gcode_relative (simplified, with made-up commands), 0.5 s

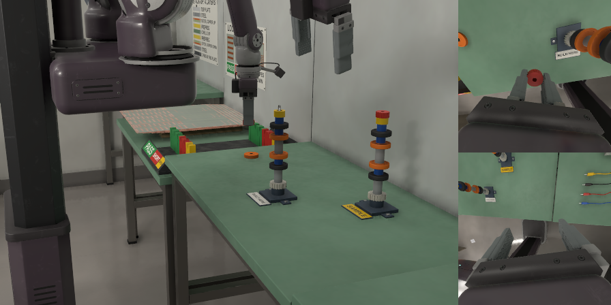R 324 -256 438, 23 23 -95, 17 -97 -19, 94. L 450 353 193, 1 1 -100, -41 -91 -1, 30. Base. Camera -171 -1098 543, 35 90 -27, 93 -36 -1

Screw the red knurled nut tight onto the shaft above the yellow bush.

T1 G91 G1 X0.0 Y-0.4 Z-0.1
T2 G91 G1 X2.4 Y-86.0 Z74.8 A0.0 B0.0 C0.0 S0.0
